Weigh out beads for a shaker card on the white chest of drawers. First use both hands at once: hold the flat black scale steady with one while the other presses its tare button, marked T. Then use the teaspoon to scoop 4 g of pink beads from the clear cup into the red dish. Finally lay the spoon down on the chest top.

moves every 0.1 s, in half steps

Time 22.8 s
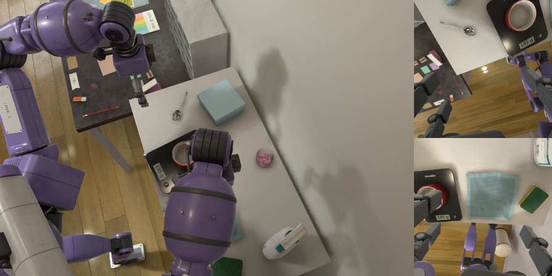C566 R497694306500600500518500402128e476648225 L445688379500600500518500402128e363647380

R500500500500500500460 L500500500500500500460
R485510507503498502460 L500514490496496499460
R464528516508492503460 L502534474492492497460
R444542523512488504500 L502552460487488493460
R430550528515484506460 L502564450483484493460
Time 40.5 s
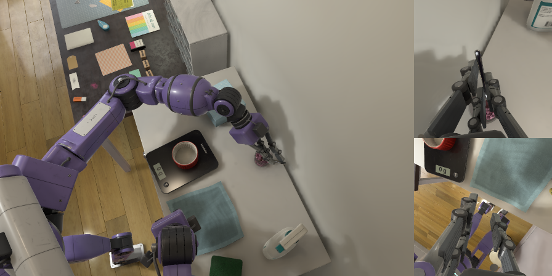C566 R468714283483594530545535418030e477664180 L543735339556570455440498420006e428708387

L514492488523500526500
L515496486521500525500
L517498487518500523500
L514496488516500519500
L511490491514498515500
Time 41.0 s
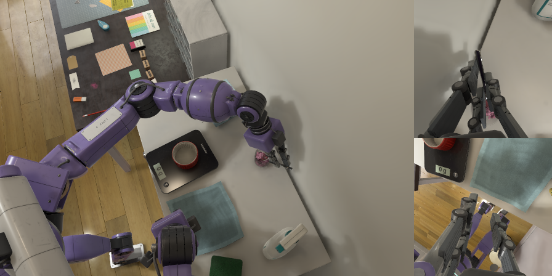C566 R468714283483594530545535418030e477664180 L547734336538587469440499420006e445701375

L510486493509498511500
L507484493505500506500
L505480496505500504500
L501476498503500502500
L497478500505500506500
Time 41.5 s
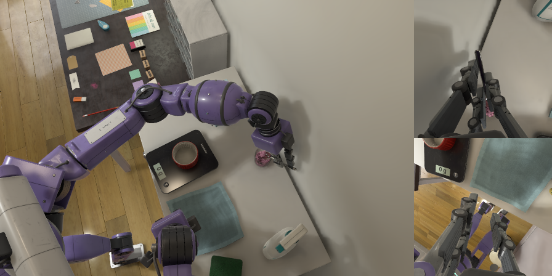C566 R468714283483594530545535418030e477664180 L549729334532591475440499420006e451696369

L492484504511500513500
L478490504511500515500e509472487
L460494503511502513500
L439496503507504507500
L422498498502506504500
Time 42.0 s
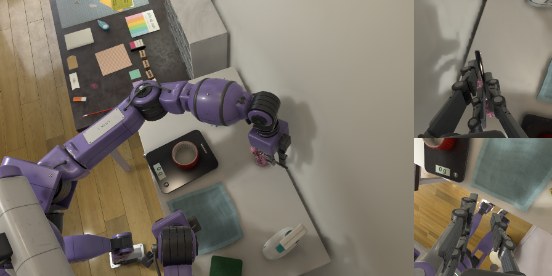C566 R468714282483594531545535418030e477665180 L541726335522596483439500421006e450691369

L418500497500506503500
L419500496500506503500
L418502495500506503500
L418500495500506503500e446492540
L416500496500506503500e443486538
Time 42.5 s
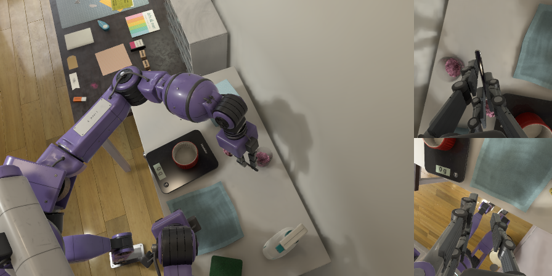C566 R468714283483594531545535418030e477664180 L518726334520597484435501424006e435691383

L416500496499506504500
L418502497499506504500
L419502496500506503500
L419498496499506502500
L421500497497506500500
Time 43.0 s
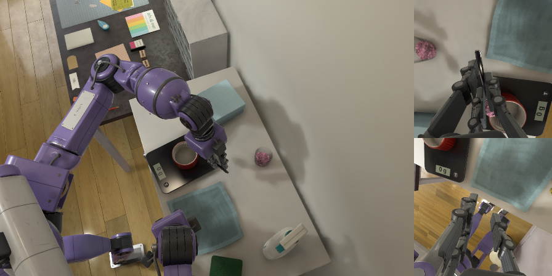C566 R468714283483594531545535418030e477664180 L496726333518597483431500427006e418688391

L437500499492504497500
L456502503487504491500
L476502505485502487500
L489502505485500487500
L495502504488500489500
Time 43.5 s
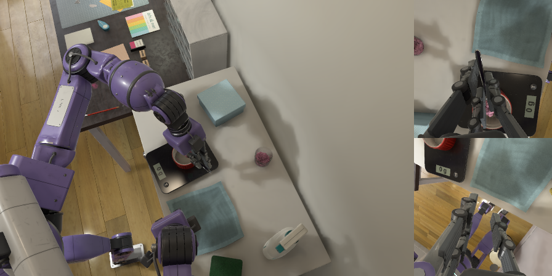C566 R468714283483594531545535418030e477664180 L485727334527593473430500429006e399682396

L498502503490500493500
L499500502495500496500
L499500502
hold
hold
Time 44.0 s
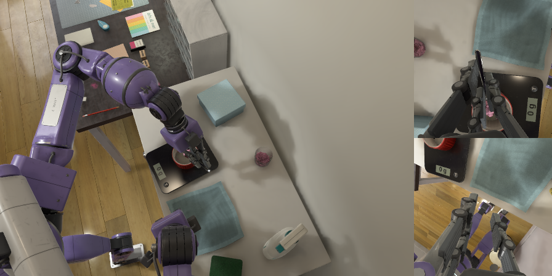C566 R468714283483594530545535418030e477664180 L484727334530590469430499429006e394680397

hold
hold
L496498502491502491500
L491496506480502483500
L485494511476500478500
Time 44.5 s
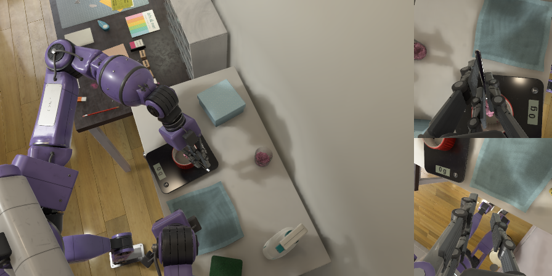C566 R469714283483594530545535418030e477664180 L484727335535586463429498429006e387677397

L485494514475500477500
L485494514473500476500e420452477
L485496517474500474500
L486494519474500474500
L485492521476498475500
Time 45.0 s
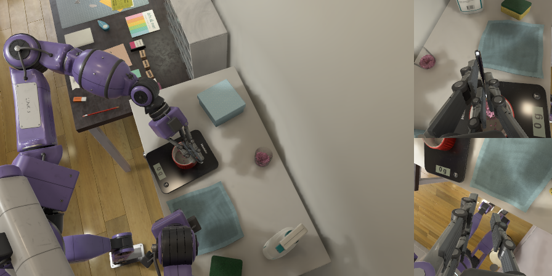C566 R468714283483594531545535418030e477665180 L479725338553564444429498430006e367665391

L485494517480500480500e460514498
L491494513485500484500e469526505
L492496511487500488500e473536507
L490498510488500489500e470548508
L489496509487500488500e470562508
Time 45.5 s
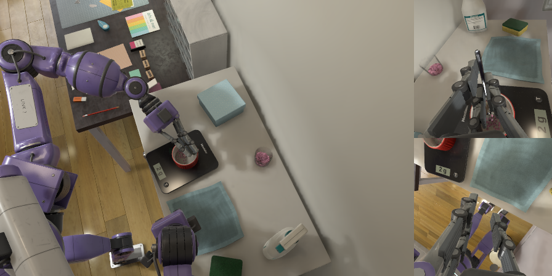C566 R468714283483594530545535418030e477665180 L476724342562546436429498430006e357673392

L489494512485500487500e466566505
L491488509487500488500e469560502
L496464502493500493500
L513444499
L548452495499498502500
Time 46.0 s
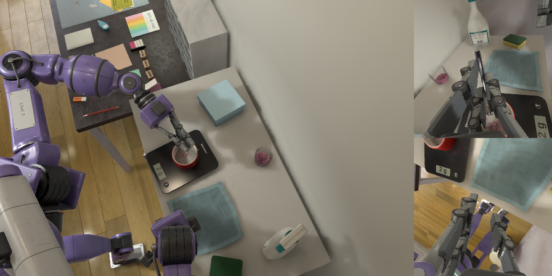C566 R468714283483594530545535418030e477664180 L476716344566535433429498430006e352684393

L581468494500496503500
L601484494503494502500
L608492494502492501500
L606494493502492501500
L606496493503492502500
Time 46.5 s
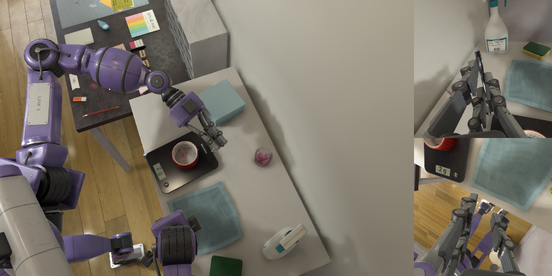C566 R468714283483594530545535418030e477664180 L502711342568537437432498426006e377676396

L608496494503492502500
L610496495502492501500
L608496494502492501500
L604498494502492501500e595508482
L596510493503492502500e586526483
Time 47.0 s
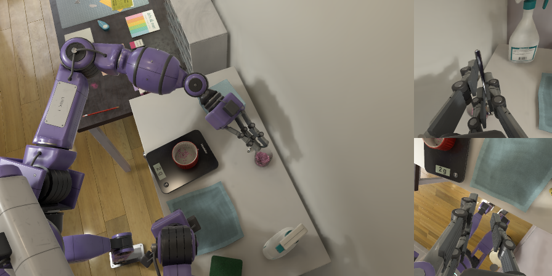C566 R468714283483594530545535418030e477664180 L531710340570540441437498423006e405674393

L578524495e567532487
L544534497500496500500e539532494
L514538501e514526501
L500524503e500514503
Le496504502
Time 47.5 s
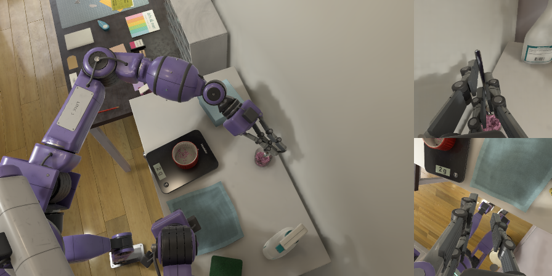C566 R468714283483594530545535418030e477664180 L542717339571541443439497421006e416681391

L500500500
hold
L500504500500500497500
L496520502494500491500
L495534504491498486500e485558517
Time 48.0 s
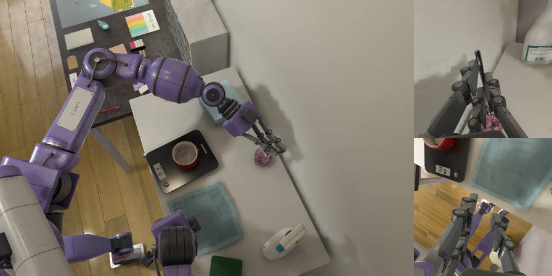C566 R468714282483594531545535418030e477665180 L542719339573538443439498421006e415683392

Re500500500 L495542506487498483500e483576517
L495540506487500483500e483584513
L496536502489500485500e483588510
L495526504491500486500e484580505
L499522504493500490500e493562500
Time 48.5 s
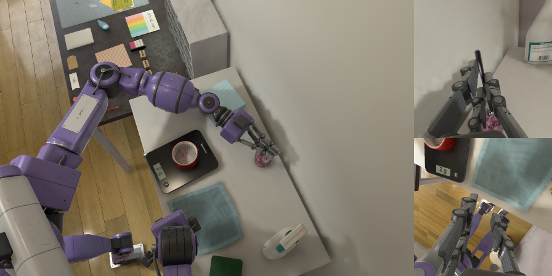C566 R468714283483594531545535418030e477664180 L540728341577521440439499421006e411705395

L504522501e500542497
L503516500500500500500e501516498
L494512501504500505500e499490502
L492508504507500510500e499478502
L493510503509500514500
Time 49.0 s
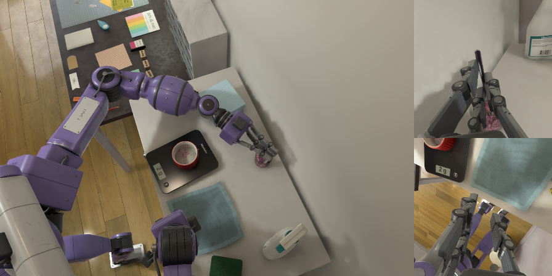C566 R468714283483594530545535418030e477664180 L540733341577523441439499421006e410708395

L500508500513500517500
L501510498515500521500e515450496
L505506496520500524500e524444490
L505508496522500528500
L507502497522498528500
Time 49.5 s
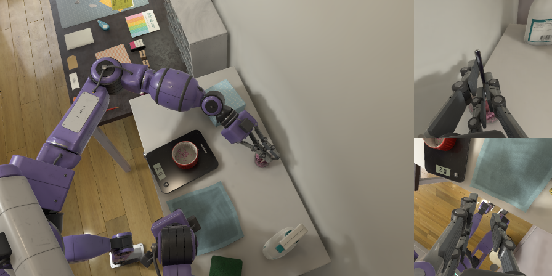C566 R468714283483594531545535418030e477664180 L541735341570547446439499421006e416694393

L506506495522498531500
L511496495522500528500
L511492491520500527500
L513492489522498528500
L515492489522500528500
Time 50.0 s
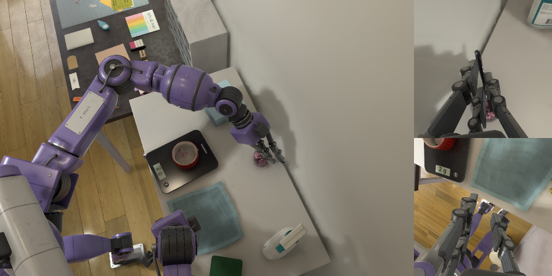C566 R468714283483594530545535418030e477664180 L543734339554573459440499420006e428684386

L517496487521500525500
L515500486518500523500
L514496488516500519500
L511492491513500517500
L509488491509500511500
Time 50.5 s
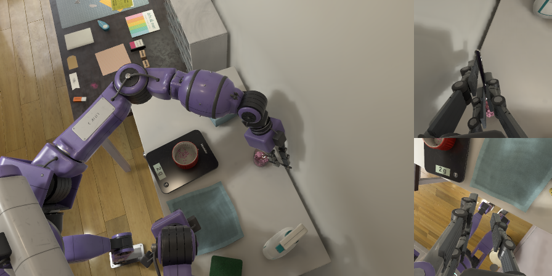C566 R468714283483594530545535418030e477664180 L547733336537589472440499420006e443680374

L507484493507500507500
L505478496e516482482
L502474497503500502500
L497480500505500506500
L493486503509500511500
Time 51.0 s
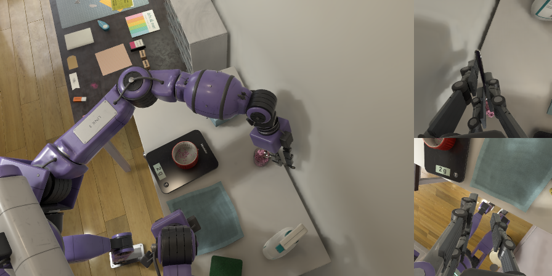C566 R468714283483594530545535418030e477664180 L548728335532592476440500420006e447676369

L479490505509500514500
L464492501511502513500
L443496500509504509500
L426498496504504505500e455484539
L418502497500504503500e442484547
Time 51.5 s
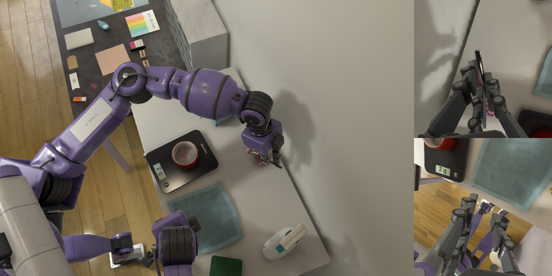C566 R468714282483594531545535418030e477664180 L536726335522596483439500421006e442672372

L416502496500506503500
L418500495500506503500
L419500493500506503500
L419502493500506503500
L418502495500506503500e444492529
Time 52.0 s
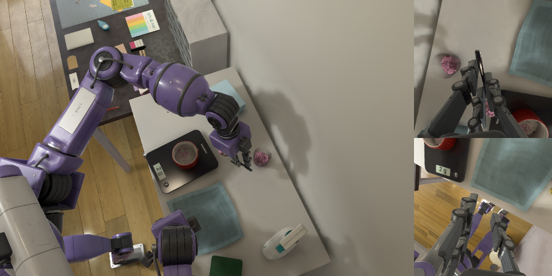C566 R468714283483594531545535418030e477665180 L513726334521596483435501424006e426670383

L418502495500506503500
L418500495500506503500
L419500496500506503500
L424500496499506502500
L437502499491504496500
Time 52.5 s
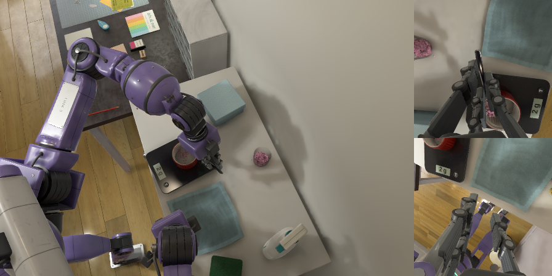C566 R468714283483594531545535418030e477665180 L491726333519597483431501428006e410670390

L456504500485504489500
L475504504485502487500
L489504505485500487500
L496502505488500489500
L496502505492500494500
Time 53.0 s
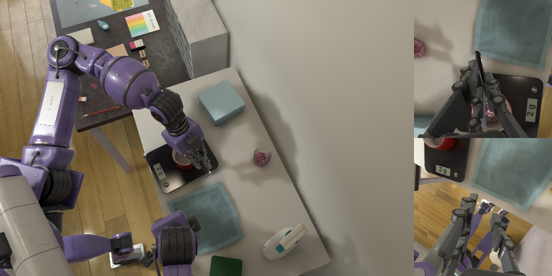C566 R468714283483594531545535418030e477665180 L485727333530591471430500428006e394672395

L499500502495500496500
hold
L500500500
hold
hold
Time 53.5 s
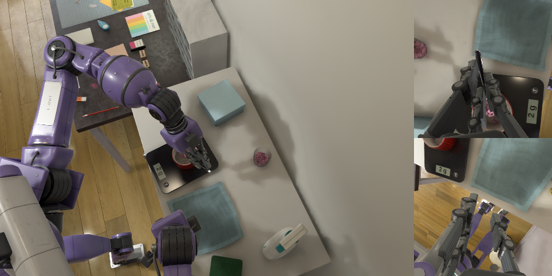C566 R468714283483594530545535418030e477664180 L484727334531590469430500428006e392673395

hold
L495498504492502494500
L493496507483502485500
L488494513480500480500
L485494514478500479500
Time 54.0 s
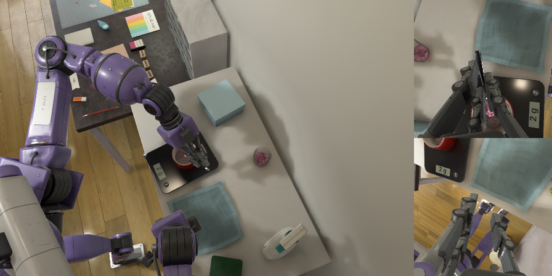C566 R468714283483594531545535418030e477664180 L483727335539583460430499429006e383674396

L485494514476502478500
L487494515475502477500
L485496517476500478500
L484494515476500478500e440518494
L484492515476500478500
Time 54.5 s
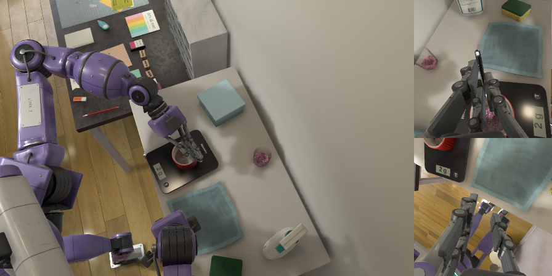C566 R468714283483594531545535418030e477665180 L479725339554562443429498430006e364677395

L485492517476500478500
L484494518478500479500
L485494517481500479500e459542495
L489496512483500483500e465546497
L493498507487500488500e480536498
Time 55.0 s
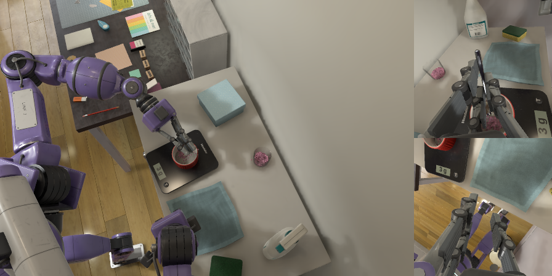C566 R468714283483594531545535418030e477664180 L475723343564538434429498430006e352686393

Le491520499
L499500502
hold
hold
L500474500
